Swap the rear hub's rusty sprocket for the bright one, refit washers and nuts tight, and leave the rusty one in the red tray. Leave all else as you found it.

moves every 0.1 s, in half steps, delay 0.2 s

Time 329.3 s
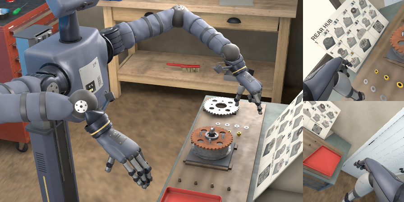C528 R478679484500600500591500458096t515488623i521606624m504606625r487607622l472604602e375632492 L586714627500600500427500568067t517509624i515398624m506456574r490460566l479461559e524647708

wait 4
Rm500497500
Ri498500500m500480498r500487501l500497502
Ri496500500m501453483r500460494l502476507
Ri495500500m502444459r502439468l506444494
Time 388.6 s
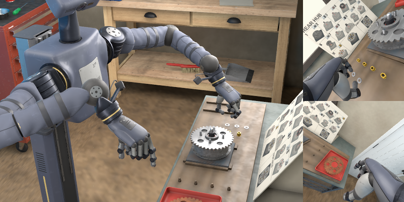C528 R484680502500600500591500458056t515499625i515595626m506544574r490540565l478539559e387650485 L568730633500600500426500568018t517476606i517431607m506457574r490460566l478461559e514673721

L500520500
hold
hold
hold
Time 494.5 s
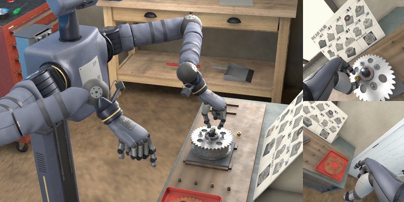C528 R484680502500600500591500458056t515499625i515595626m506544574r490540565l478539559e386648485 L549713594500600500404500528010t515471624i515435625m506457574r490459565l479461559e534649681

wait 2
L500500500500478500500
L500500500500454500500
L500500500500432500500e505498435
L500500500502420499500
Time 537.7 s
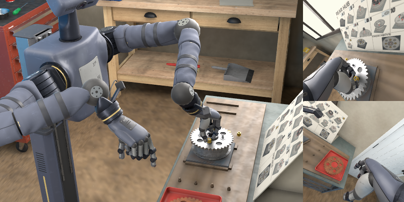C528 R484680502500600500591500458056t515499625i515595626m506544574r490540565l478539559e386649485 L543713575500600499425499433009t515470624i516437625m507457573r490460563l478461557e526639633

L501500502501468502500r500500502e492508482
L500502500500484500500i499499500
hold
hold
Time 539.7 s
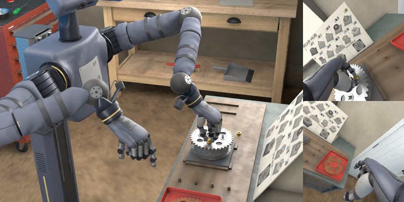C528 R484680502500600500591500458056t515499625i515595626m506544574r490540565l478539559e386649485 L542714575500600501413500549001t516464624i516441625m506456569r490460560l479460555e532633660

L502498499498566501500i502513496m500500497r500499498l500499498
L502498499497536499500
Li502513495m500500497r500499498l500499498
hold
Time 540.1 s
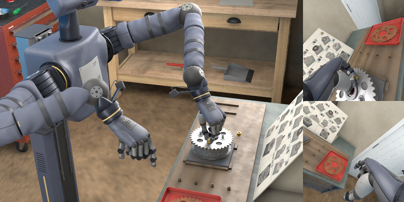C528 R484680502500600500591500458056t515499625i515595626m506544574r490540565l478539559e386649485 L542714575501600500447500585001t515464624i516441625m506456566r490459558l479459552e532634670

hold
L502496499501500502500t500494498i501506498
L502492499501496502500t500499500i500500501m500500501r500500501l500500501
L500494500500476500500t500501500i500498500
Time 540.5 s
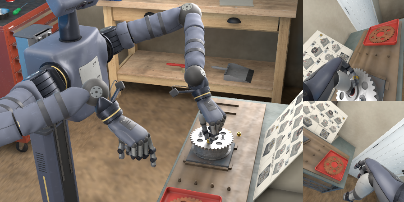C528 R484680502500600500591500458056t515499625i515595626m506544574r490540565l478539559e386649485 L542713575500600500447500585002t515465624i516441625m506456564r491459556l478459551e532634670

L500496500500450500500t500502500i500497500
L500500500500424500500t500503500i500496500e497492451
L499500498500408500500i499497500
L499500498502400499500t500503500m500500502r500500502l500500502e490496415
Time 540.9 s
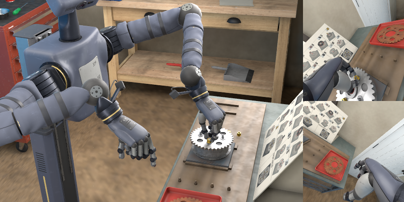C528 R484680502500600500591500458056t515499625i515595626m506544574r490540565l478539559e386649485 L542713575499600500422500562005t515467624i516438625m506456565r491459557l478459552e532633665

L498502501502398499500m500500505l500500503
L498500501502398499500m500500504r500501506l501502505e481504410
L498502501503398501500l500501503
L500502500503398501500m500500502
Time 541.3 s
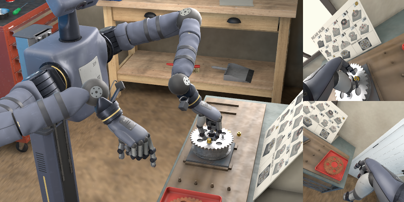C528 R484680502500600500591500458056t515499625i515595626m506544574r490540565l478539559e386649485 L543713575500600499400500492009t515470624i515436625m506456568r491460560l478459555e529633647

L500500500502400499500m500500502r499500502l500500502e479526429
L498500501502414499500m500500502r499500502l501501503
L497500499500430500500m500500502
L498502501501450502500m500500502
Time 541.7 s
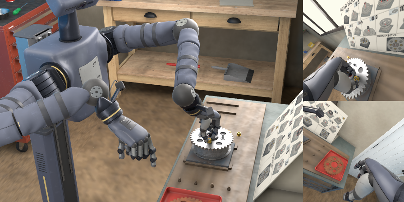C528 R484680502500600500591500458056t515499625i515595626m506544574r490540565l478539559e386649485 L543713575501600500430500428009t515470624i515436625m506457570r490460565l478460558e525639632

L499502503501468502500m500500502
L501500502500484500500m500500502
Li500499501m500500502
hold
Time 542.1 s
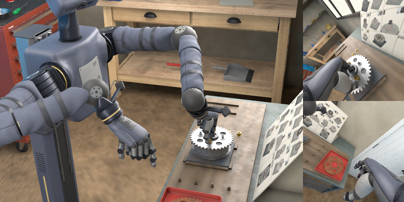C528 R484680502500600500591500458056t515499625i515595626m506544574r490540565l478539559e386649485 L542713575500600500453500412008t515470624i515437625m506457573r490460566l479461559e524642628

Li499498501
L500502500t500496500i500503500
L500506500t500495500i500505500
L500508500t500495500i501506500
L500504500500502500500t500495500i500501500
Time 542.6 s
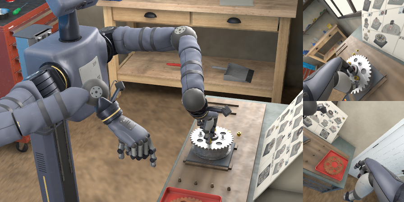C528 R484680502500600500591500458056t515499625i515595626m506544574r490540565l478539559e386649485 L542713575500600500453500412004t515467624i516440626m506457574r490460566l479461559e524643628

L498502501500506500500t500498499i500503499
L500502500500528500500t500493497i501508497m500500499r500499499l500500499
L501502502500554500500t500488496i502514495m500500497r500500497l500500497e509476527
L500502500500580500500t501486496i503515495l501500497
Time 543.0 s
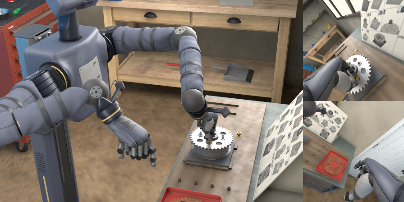C528 R484680502500600500591500458056t515499625i515595626m506544574r490540565l478539559e386649485 L542713575500600500440500420002t515465624i516441625m506457574r490460565l479461559e524642629

L500500500500598500500m500500497r500500497e518466558
L500500500498604501500i502513495m500500497r500500497l501499498
L501502502498606501500m500500497l500500498e520474583
L500502500500606500500t502487495m500500497r500500497l500500498
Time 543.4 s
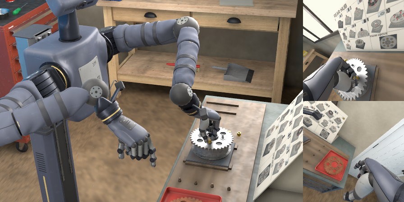C528 R483680502501600500591499458056t515499625i515595626m506544574r490540565l478539559e386648485 L542713575500600500404500470001t515465624i517442625m506456570r490460562l479460556e528635641

L498500501500606500500m500500497r500499497l500500498e517492591
L499500503500606500500
L501500502500604500500m500500497r500499498l500499498e508504581
L501500502498588501500
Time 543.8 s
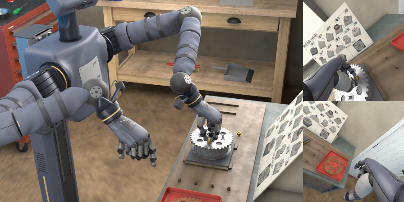C528 R484680502500600500591500458056t515499625i515595626m506544574r490540565l478539559e386648485 L542714575500600501418500557000t515464624i516442625m507456566r490460558l479460553e532633660

L501500502498566501500
L502500499498536501500m500499498r500499499l500499499
L502500499498512501500
hold
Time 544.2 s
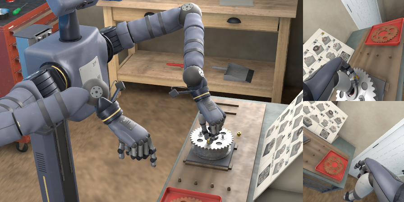C528 R484680502500600500591500458056t515499625i515595626m506544574r490540565l478539559e386648485 L542714575501600500447501585001t515465624i516442625m507456564r490459557l478459552e532634670

Lr500499499
Lt501491497i502510496
L501496502t500497499i500503499
L501494502503496501500t500501500i500499500r500501501
L500494500503476501500t500502500i500498500e497488488
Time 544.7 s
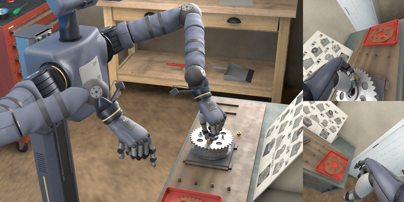C528 R484680502500600500591500458056t515499625i515595626m506544574r490540565l478539559e386648485 L542713575500600499448501585002t515465624i516442625m507455563r490458556l478458551e532634670

L500496500500450500500t500503500i500497500
L498500501500424500500e498494453
L499502498500408500500t500502500i499497500m500500502r500500502l500501501
L501500497500400500500m500502503l501502502e490496415
